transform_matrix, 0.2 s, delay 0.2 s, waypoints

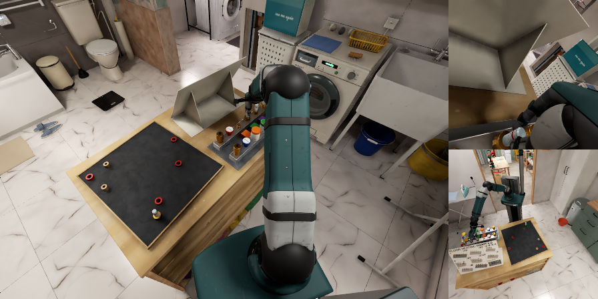R 708 -203 106, 0 0 -100, 95 -32 0, 2, tips 10 33 125, 20 56 126, 7 44 69. Base. Head -18 52. Camera 12 150 778, 59 -19 -79, -31 -95 0
matrix: 0.323 0.946 0.004 0.708 0.946 -0.323 0.001 -0.203 0.002 0.004 -1.000 0.106; gripper: 0.002; thumb: 0.010 0.033 0.125; index: 0.020 0.056 0.126; middle: 0.007 0.044 0.069
base: 0.000 0.000 0.000
head: -0.317 0.904

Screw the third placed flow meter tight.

matrix: 0.322 0.947 0.004 0.707 0.947 -0.322 0.003 -0.204 0.004 0.003 -1.000 0.105; gripper: 0.001; thumb: 0.021 0.050 0.119; index: 0.019 0.040 0.119; middle: 0.007 0.044 0.068
base: 0.000 0.000 -0.001
head: -0.309 0.905
